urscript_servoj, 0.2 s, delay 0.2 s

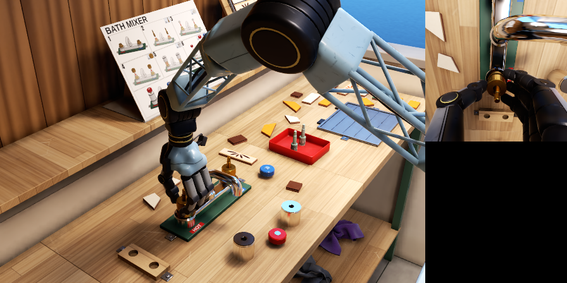R joints -31 49 -40 97 41 50 153, 762 39 85, 0 1 -100, -100 1 0, 35, tips 0 -29 176, 30 22 176, 0 30 178, -30 22 176. Torso joints 574. Camera 110 793 820, 52 -70 -49, -81 -59 -2
servoj([-0.5369, 0.8572, -0.7045, 1.6883, 0.7107, 0.8666, 2.6757])
rq_move(196)
set_thumb([0.000, -0.029, 0.176])
set_index([0.030, 0.022, 0.176])
set_middle([0.000, 0.030, 0.178])
set_ring([-0.030, 0.022, 0.176])
set_torso([0.574])

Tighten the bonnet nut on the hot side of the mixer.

servoj([-0.5837, 0.8908, -0.7810, 1.6907, 0.7838, 0.8977, 2.9971])
rq_move(189)
set_thumb([0.000, -0.031, 0.176])
set_index([0.030, 0.024, 0.176])
set_middle([0.000, 0.033, 0.178])
set_ring([-0.030, 0.024, 0.176])
